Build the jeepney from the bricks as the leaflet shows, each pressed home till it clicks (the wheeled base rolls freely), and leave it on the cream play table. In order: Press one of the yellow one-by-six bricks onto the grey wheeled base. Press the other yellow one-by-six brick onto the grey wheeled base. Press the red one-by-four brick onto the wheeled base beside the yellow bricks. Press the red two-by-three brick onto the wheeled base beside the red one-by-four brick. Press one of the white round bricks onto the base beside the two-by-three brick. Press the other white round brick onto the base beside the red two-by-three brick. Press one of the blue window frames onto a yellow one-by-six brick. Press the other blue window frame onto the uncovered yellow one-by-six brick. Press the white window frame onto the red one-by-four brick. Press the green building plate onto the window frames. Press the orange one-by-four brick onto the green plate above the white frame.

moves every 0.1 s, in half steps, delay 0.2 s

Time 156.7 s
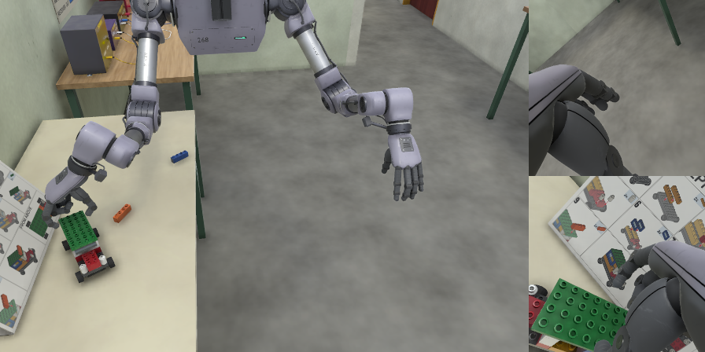C539 R381677428500600498411499454052t515503621i525594624m505546598r489540566l473538559e410656518 L592677463500600500486500599096t515512623i526395624m505394625r484394622l460398603e565659557

Rt500494500i500504499m500540508
Rt500497500m500518500
Rt500498500
Ri500501500
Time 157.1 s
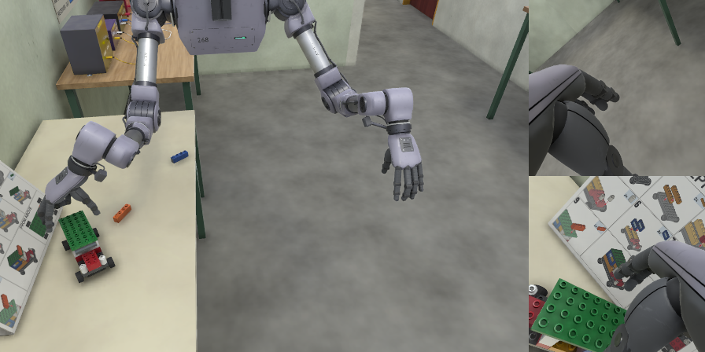C539 R381677428500600498411499454096t515489623i526605624m505604626r489540566l473538559e410656518 L592677463500600500486500599096t515512623i526395624m505394625r484394622l460398603e565659557

R501500502500498500500t500508501i499493501m500496500
R502498506500492500500t500511501i499489501m500491500
R503498510500484500500t500511501i499487501m500489500
R504500515500474500500t500509500i499489500m500489500
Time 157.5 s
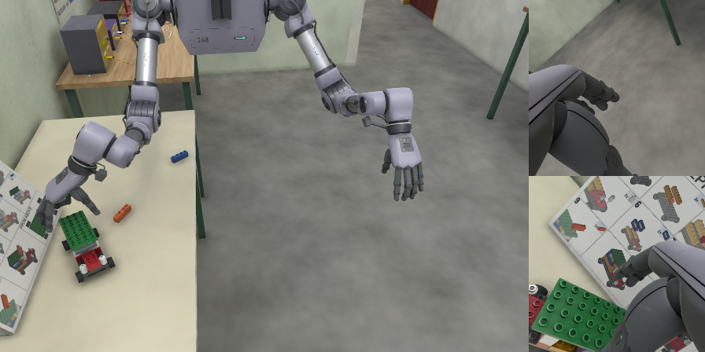C539 R382677429500600498412499452090t515495624i525598626m505602625r489540566l473538559e409657519 L592676463500600500486500599096t515512623i526395624m505394625r484394622l460398603e565659557

R506502518500468500500t500509500i499490500m500489500
R509500521498464501500t500510500i499490500m500489500
R509500521498462501500t500511500i499490500m500489500
R509500521500462500500t500511500i499489500m500489500
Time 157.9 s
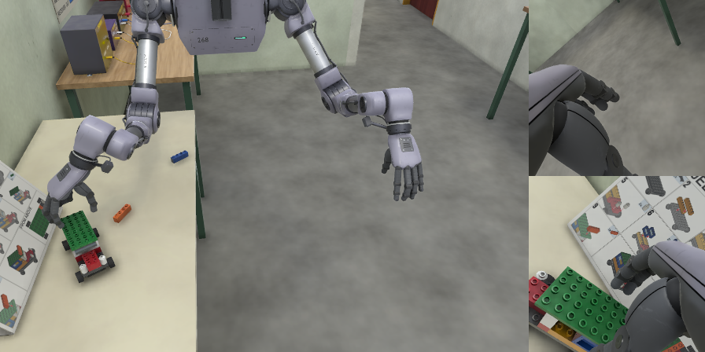C539 R383677432500600498425498433064t515507624i524585626m505588625r489540566l473538559e406662525 L592677463500600500486500599096t515512623i526395624m505394625r484394622l460398603e565659557

R507500520499464498500t500510500i499489500m500489500
R507500520499464498500t500510500i500495500m500490500
R509502521500462500500t500502500i500496500m500495500
R507500522500462500500t500503500m500496500
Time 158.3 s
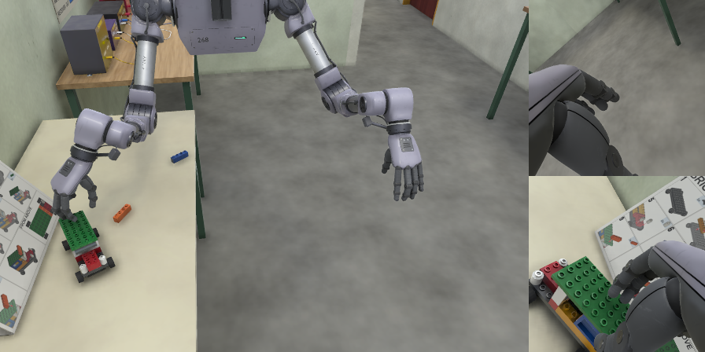C539 R385677437500600497446497416038t515520625i523572626m505574626r489540566l473538559e401666532 L592677463500600500486500599096t515512623i526395624m505394625r484394622l460398603e565659557

R507500522500462500500i500497499m500498499
R507500520500464500500t500507499i500496499m500496499r500500498l500500499
R507500520499462498500t500502500i500501500m500499500r500501500l500500501
R507500520499462498500i500501501m500501501r500500501
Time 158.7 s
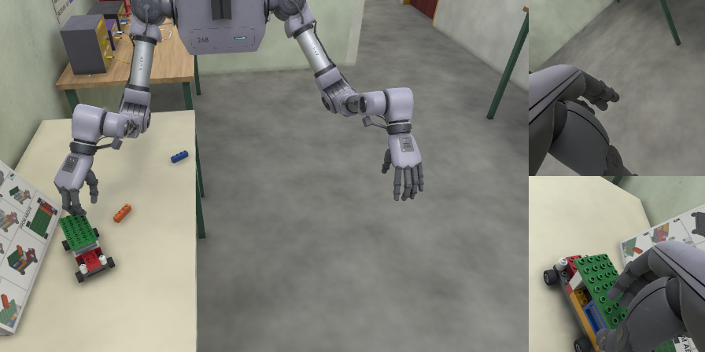C539 R387677441500600497472497404031t515523624i522569625m505570625r489540566l473538559e393668538 L592677463500600500486500599096t515512623i526395624m505394625r484394622l460398603e565659557

R507500522500462500500r500500501l500500501
R509500521500464500500m500501500
R507500520499462498500
R507500520499464498500
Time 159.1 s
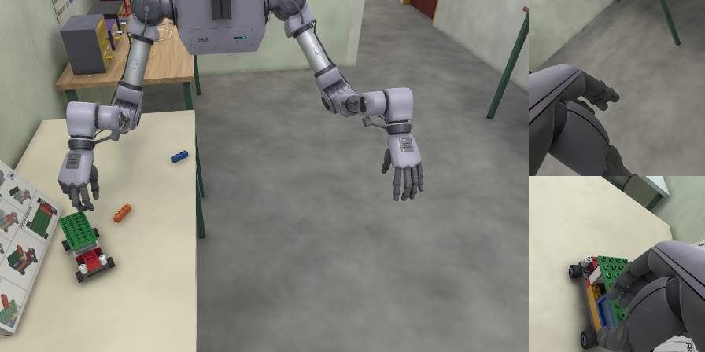C539 R389677446501600497500497400031t515524625i523570626m505570626r489540566l473538560e383667543 L592677463500600500486500599096t515512623i526395624m505394625r484394622l460398603e565659557

R506500521500462500500
R507500520500462500500
R507500520500464500500
R509500521499464498500
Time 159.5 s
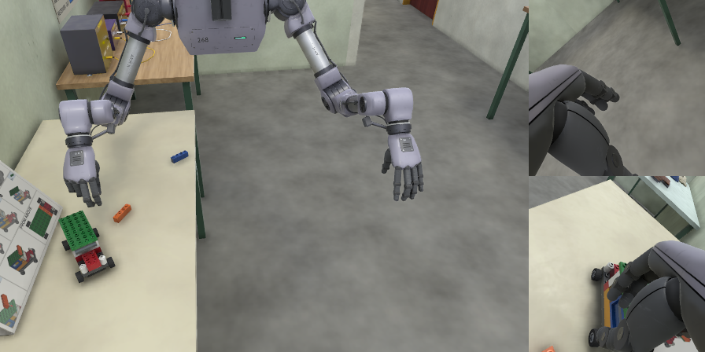C539 R390677450502600497528496404031t515524625i523570626m505570625r489540566l473538560e373664547 L592677463500600500486500599096t515512623i526395624m505394625r484394622l460398603e565659557

R509500521499462498500
R506500521500462500500
R507500520500462500500
R507500520502462499500
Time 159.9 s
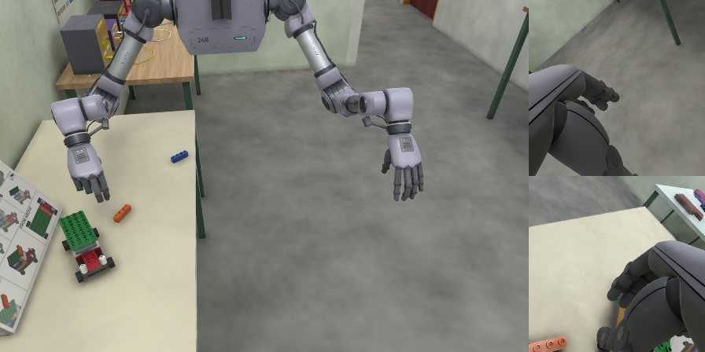C539 R392677455502600497553496416031t515524625i523570626m505570625r489540566l473538560e364660550 L592677463500600500486500599096t515512623i526395624m505394625r484394622l460398603e565659557

R507504520502464499500
R507512520499464498500
R509530521499462498500
R509552521500462500500
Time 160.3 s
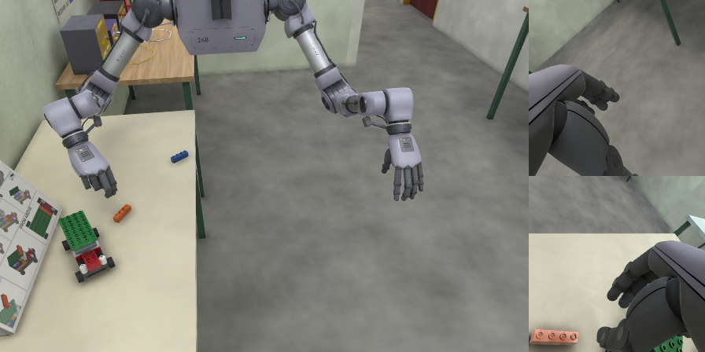C539 R394678459504600497575495433031t515524625i523570626m505570625r489540566l473538560e359656550 L592677463500600500486500599096t515512623i526395624m505394625r484394622l460398603e565659557

R507568520500464500500
R509578518500468500500
R507566515500476500500
R504546509500484500500
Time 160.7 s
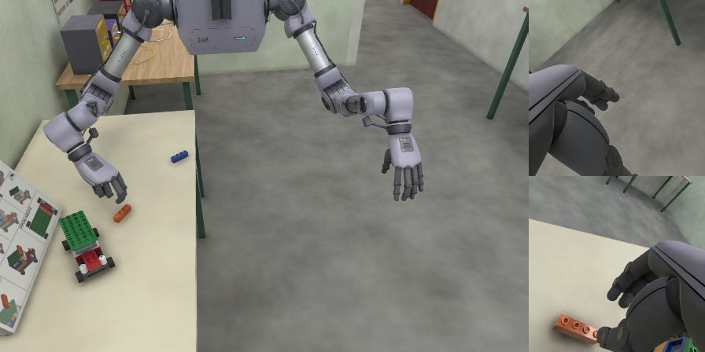C539 R396692463504600498590495456031t515524625i523570626m505570625r489540566l473538560e363659551 L592677463500600500486500599096t515512623i526395624m505394625r484394622l460398603e565659557

R500526503
R500510500
hold
R500500500
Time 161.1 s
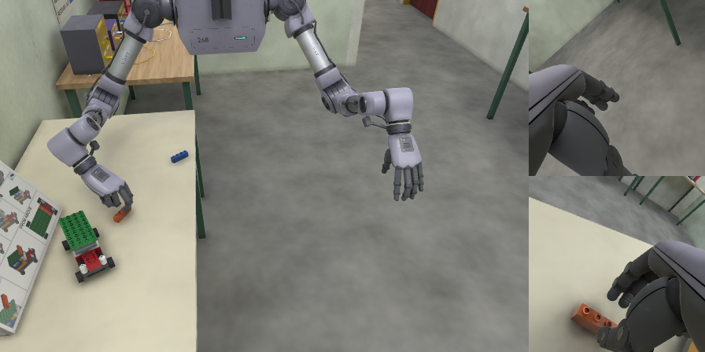C539 R396699464505600498592495462031t515524625i523570626m505570625r489540566l473538560e366661551 L592677463500600500486500599096t515512623i526395624m505394625r484394622l460398603e565659557

hold
R500506500
R498518501
R498528501500498500500t500504500i500495500m500496500
R500528500t500506500i499493500m500495500
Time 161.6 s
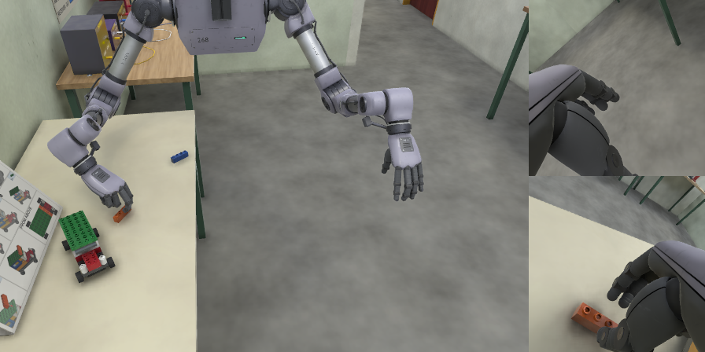C539 R396700464504600498592495462031t515524625i523570626m505570625r489540566l473538560e367662552 L592677463500600500486500599096t515512623i526395624m505394625r484394622l460398603e565659557

R500518500i499493500m500495500
R499508498t500505500i499493500m500495500
Rt500504500i499493499m500495500
Rt500505500i499493499m500495500
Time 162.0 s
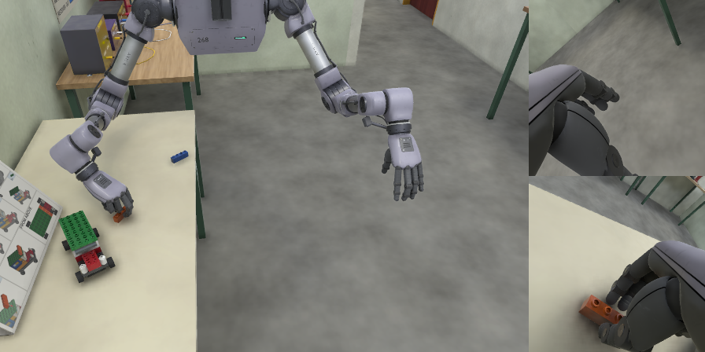C539 R396704465505600498593495463020t515529625i522563626m505565625r489540566l473538560e368663552 L592676463500600500486500599096t515512623i526395624m505394625r484394622l460398603e565659557

Rt500501500i500497500m500495500
Ri500499500m500495500
Rt500504499i500497499m500499499
Rt501516495i499492497m500496497r500500498l500500498
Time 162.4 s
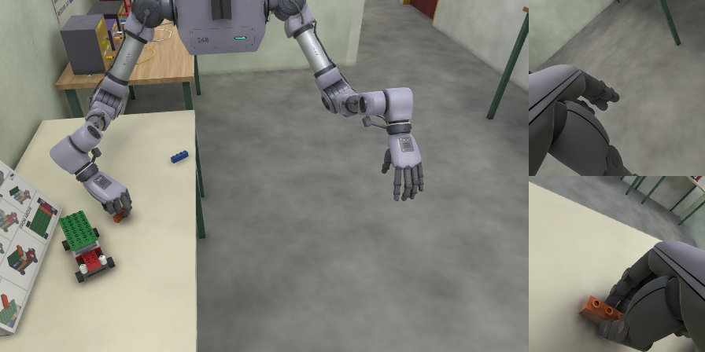C539 R396705464505600498593495463013t515531625i521558626m505560626r489540566l473538560e369663552 L592677463500600500486500599096t515512623i526395624m505394625r484394622l460398603e565659557

Rt503527490i499487495m500491495r500500497
R500494500t504533486i499483493m500486493r500500497l500500497
R500480500r500500497
R499458496500502500500r500500497l500500498
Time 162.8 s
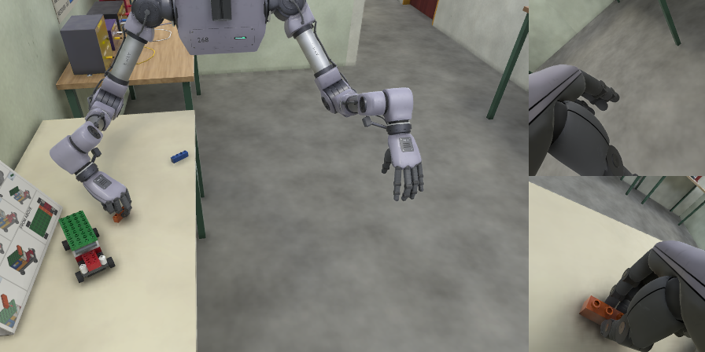C539 R396704464504600498593495463010t514533624i521558626m505559625r489540564l473538558e368663552 L592677463500600500486500599096t515512623i526395624m505394625r484394622l460398603e565659557

R497432490500504500500r500500497l500500498
R498412481500506500500i499482492r500500497l500500498
R498400474500510500500
R497410460500514500500r500501497l500501498
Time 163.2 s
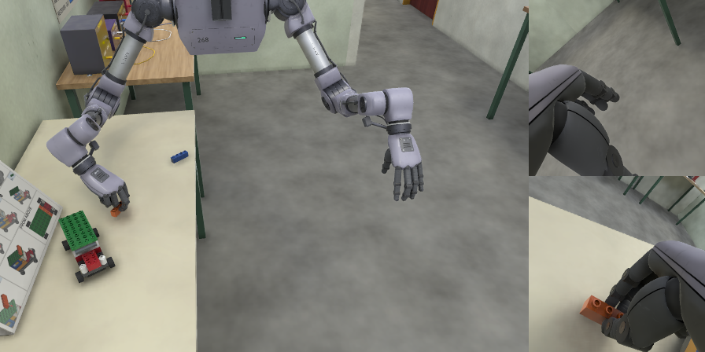C539 R396693463504600498592495461010t514534624i521558626m505559625r489540560l473538555e364659549 L592677463500600500486500599096t515512623i526395624m505394625r484394622l460398603e565659557

R494432439500522500500
R494458419502528499500
R493482402501534502500t505531487r500501499l500501498
R493496392501538502500
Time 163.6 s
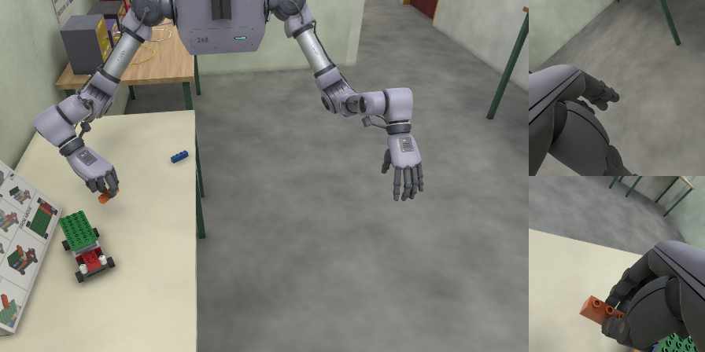C539 R394677453504600498586495449010t514534624i521557626m505559625r488541557l473538553e367655538 L592677463500600500486500599096t515512623i526395624m505394625r484394622l460398603e565659557

R492500390498540501500
R490502395498538501500
R491506403500534503500t506531486r500501499l500501499
R494510424500528503500
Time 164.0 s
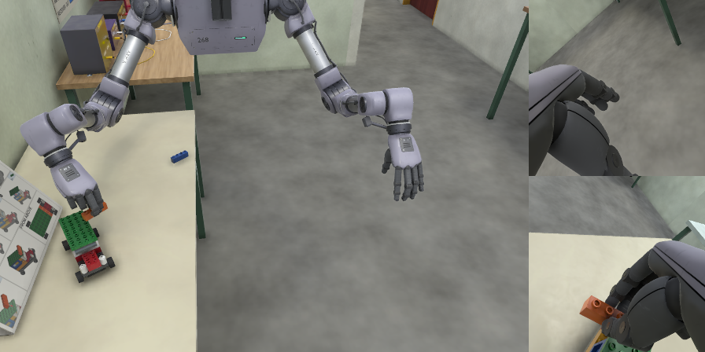C539 R392675430504600498569496428010t514534624i521557626m505559625r488542556l472539552e382652521 L592676463500600500486500599096t515512623i526395624m505394625r484394622l460398603e565659557

R496512452498518504500
R497512480
R498508494498502501500
hold
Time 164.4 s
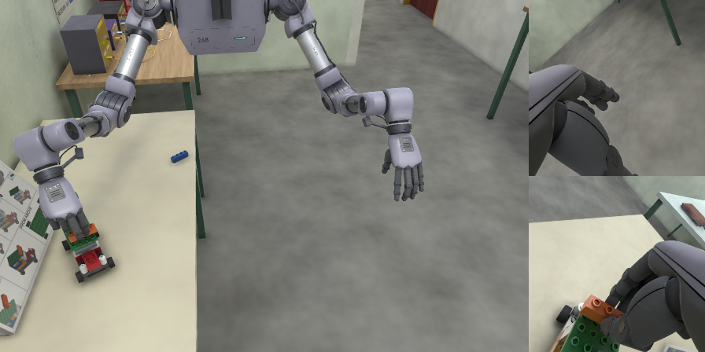C539 R391677416502600498556497417010t515534624i521558626m505559625r488543555l472540551e389647513 L592676462500600500486500599096t515512623i526395624m505394625r484394622l460398603e565659557

hold
R500502500
hold
hold
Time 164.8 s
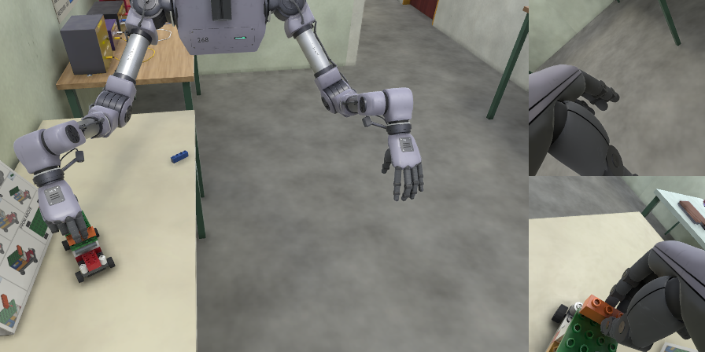C539 R391677416502600497555496417010t515534624i521558626m505559625r488543555l472540551e389647513 L592677463500600500486500599096t515512623i526395624m505394625r484394622l460398603e565659557

hold
hold
R497506500500500497500
R496510501504500495500
R494510502
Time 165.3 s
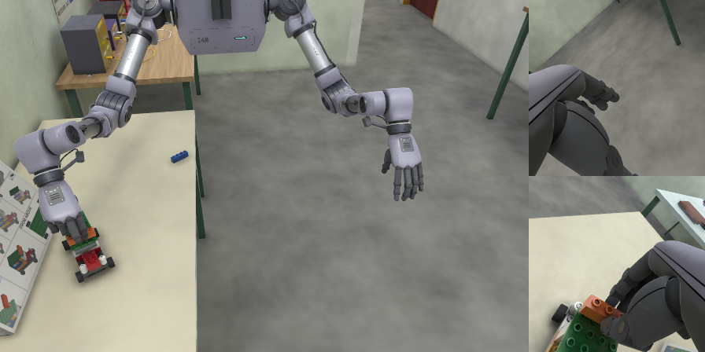C539 R391678416503600497555496417010t515534624i521558626m505559625r488543555l472540551e389647513 L592676463500600500486500599096t515512623i526395624m505394625r484394622l460398603e565659557

R498506501
R501508502
R501508502
R500506500
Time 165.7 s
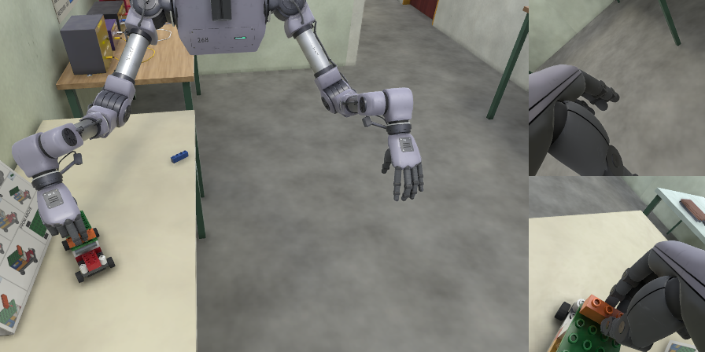C539 R390680416504600499555496417010t515534624i521558626m505559625r488543555l472540551e389647513 L592677463500600500486500599096t515512623i526395624m505394625r484394622l460398603e565659557

R500506500
hold
hold
hold
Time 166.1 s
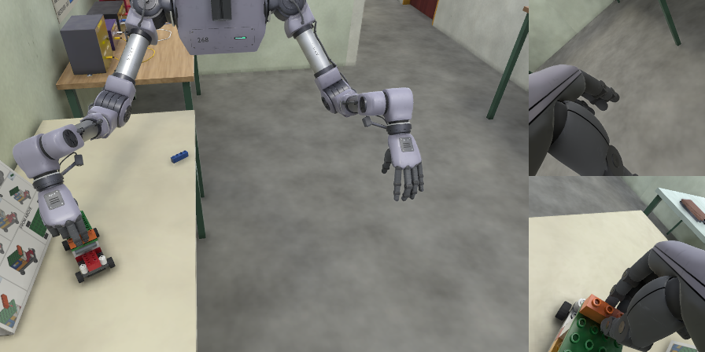C539 R390680416504600498555496417010t515534624i521558626m505559625r488543555l472540551e389647513 L592676462500600500486500599096t515512623i526395624m505394625r484394622l460398603e565659557

hold
R500512503
R500520503
R501524504503498500500
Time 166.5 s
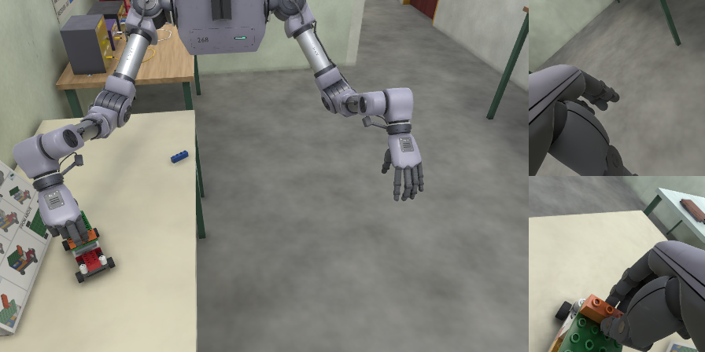C539 R390681416504600498555496417010t515534624i521558626m505559625r488543555l472540551e389647513 L592677462500600500486500599096t515512623i526395624m505394625r484394622l460398603e565659557

R500526507
R500526510t504530487m500487494
Rt503531486i499483493
R499516508
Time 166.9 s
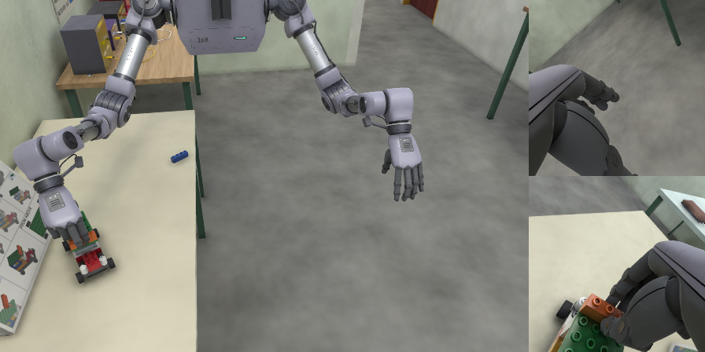C539 R391681415504600498556496417009t515534624i521558625m505559624r488543555l472540551e389647513 L592676462500600500486500599096t515512623i526395624m505394625r484394622l460398603e565659557

R498508504502502499500t503524491i499487495m500490496
R498506504t501508498i500495499m500496499
Rt501500500i500500499m500500499
R498508501t500499500i500501500m500500499
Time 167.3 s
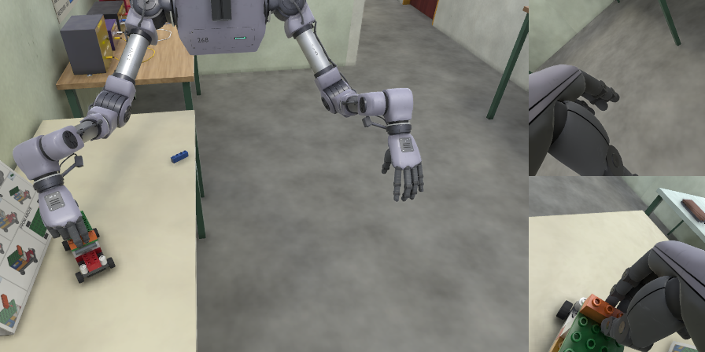C539 R390681416505600498556496417010t515533624i521558626m505559625r488543555l472540551e389647513 L592677462500600500486500599096t515512623i526395624m505394625r484394622l460398603e565659557

Rm500501500
Rt500500499i500501500m500501500
Rt500497500i500503500m500503500
Rt500494500i501508499m500507500r500499503l500499502
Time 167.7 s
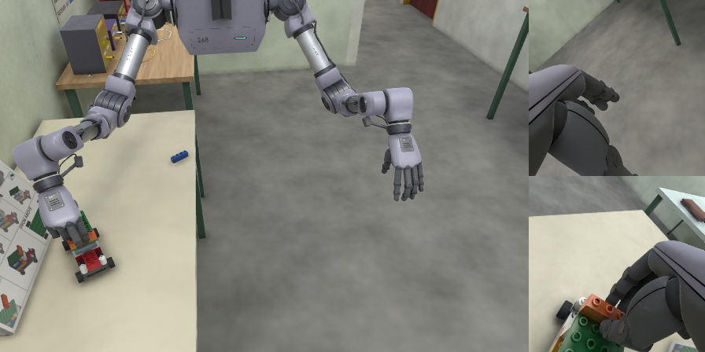C539 R390681416505600499556496417014t515532624i522560626m505561625r488543555l472540551e389647513 L592676462500600500486500599096t515512623i526395624m505394625r484394622l460398603e565659557

Rt500493500r500497506l500499504
R501504502i500504500m500503501r500498507l500499505
Rt499495501r500498506l500499505
R501502502i500499500r500500505l500499504
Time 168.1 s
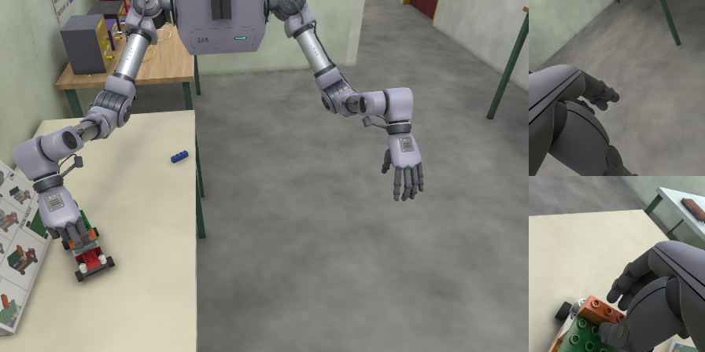C539 R390681416505600499556496417025t515527624i522567625m505567625r489540561l473539554e389647513 L592676462500600500486500599096t515512623i526395624m505394625r484394622l460398603e565659557

R500498500i500499500r500500503l500499503
R500488500498500501500t500499501l500499502
R500474500t500501500
R500460500t500503500
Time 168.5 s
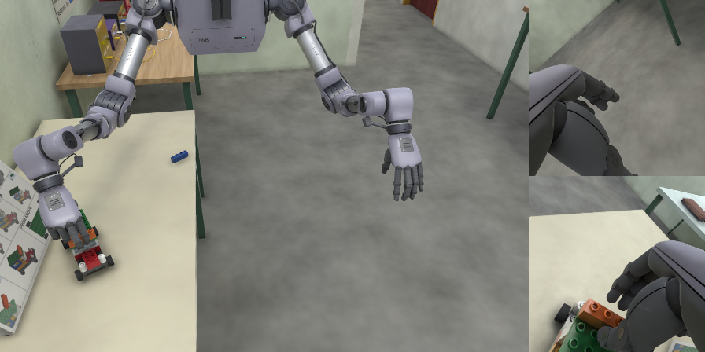C539 R390680416504600499556496417028t515524625i522567625m505567625r489540566l473538559e389647513 L592677463500600500486500599096t515512623i526395624m505394625r484394622l460398603e565659557

R499456498
R499472498t500502500
hold
hold
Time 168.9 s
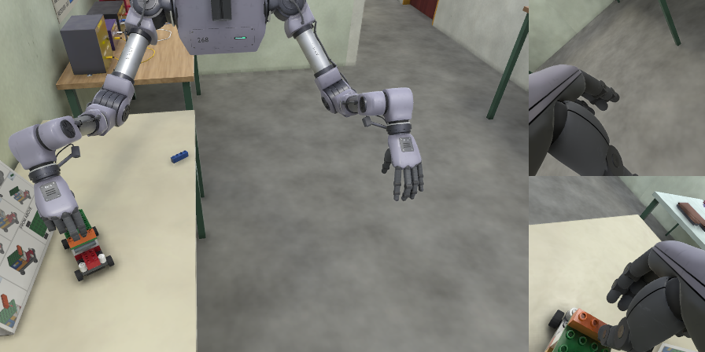C539 R390673416504600498556496417025t515527625i522566625m505567625r489540566l473537559e388645512 L592676462500600500486500599096t515512623i526395624m505394625r484394622l460398603e565659557

hold
R500480500t500499500i500501500m500501500
R501460504t500496500i500505500m500505500
R509448521t500492500i501508500m500508500
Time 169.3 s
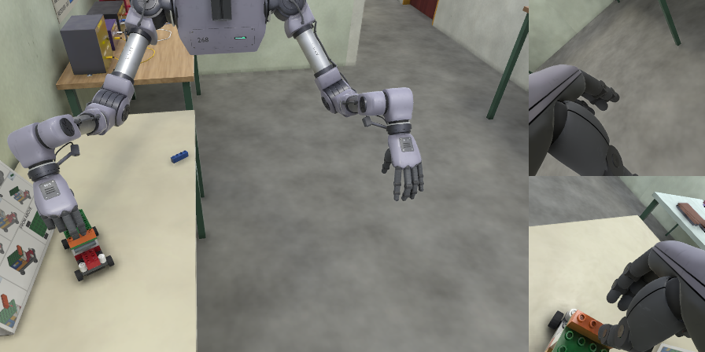C539 R390671416504600498556496417025t515527625i522567625m505567625r489540566l473537559e388645512 L592677463500600500486500599096t515512623i526395624m505394625r484394622l460398603e565659557

R517446542t500490500i501510500m500510500
R526452563t500489500i501511500m500511500
R530462572t500489500i501511500m500511500
R527472565t500488500i501511500m500511500
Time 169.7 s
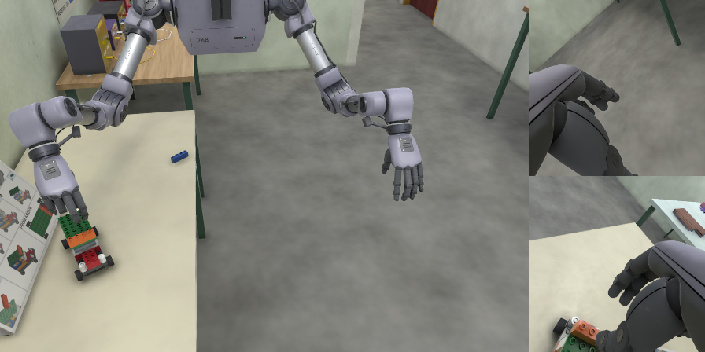C539 R394660424504600498555496417046t515517625i523578625m505578625r489540566l473537559e385648516 L592677463500600500486500599096t515512623i526395624m505394625r484394622l460398603e565659557

R519480548t500488500i501511500m500511500
R511490524t500488500i501511500m500511500
R503496508t500489500i501510500m500511500
Rt500489499i501510500m500511500
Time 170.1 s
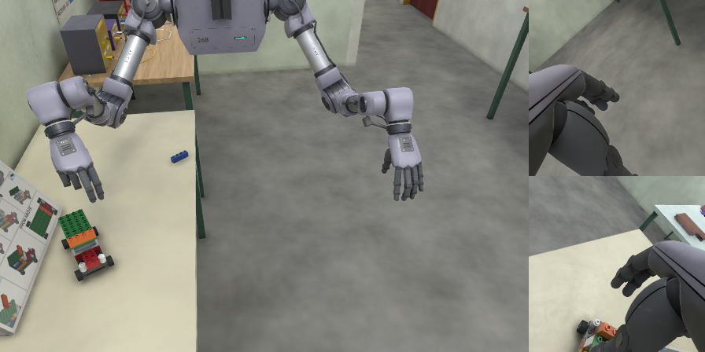C539 R398655434504600498555496417075t515502625i525592626m505592626r489540566l473537559e382652521 L592677463500600500486500599096t515512623i526395624m505394625r484394622l460398603e565659557

Rt501490498i501510499m500511500
hold
hold
hold
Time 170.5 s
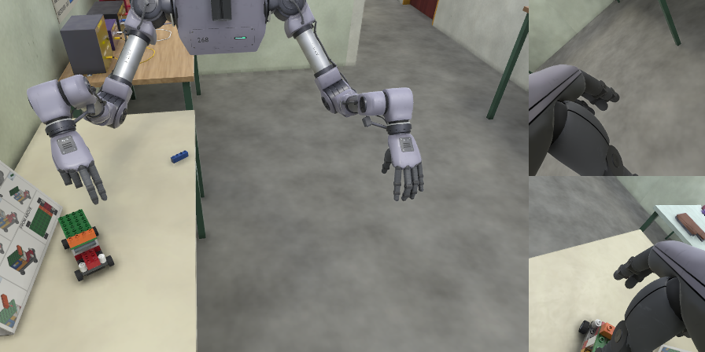C539 R398655434504600498556496417096t515489623i526605625m505605626r489540566l473537559e382652521 L592677463500600500486500599096t515512623i526395624m505394625r484394622l460398603e565659557

hold
hold
hold
hold
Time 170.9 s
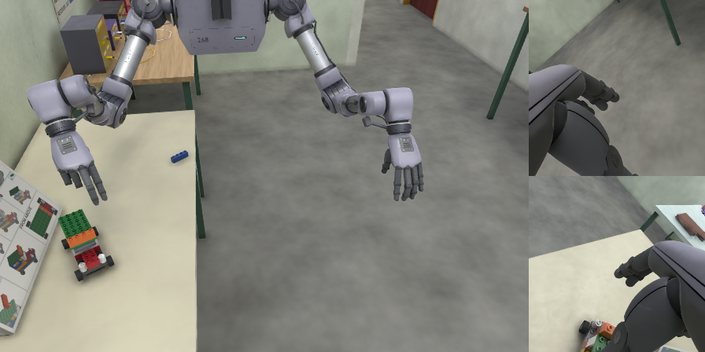C539 R398655434504600498556496417096t515488623i526605624m505606626r489540566l473537559e382652521 L592677463500600500486500599096t515512623i526395624m505394625r484394622l460398603e565659557

hold
hold
hold
hold
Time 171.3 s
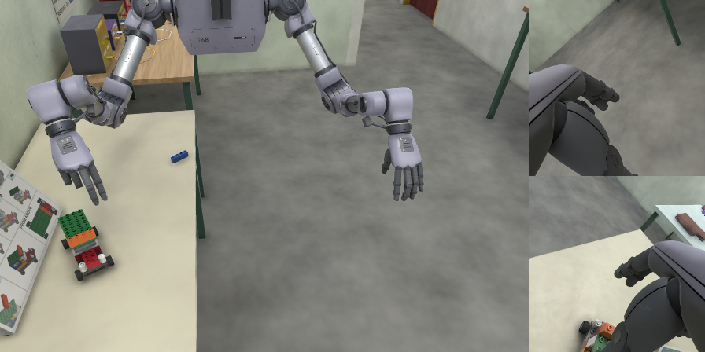C539 R398655434504600498556496417096t515488623i526605624m505606626r489540566l473537559e382652521 L592677463500600500486500599096t515512623i526395624m505394625r484394622l460398603e565659557

done
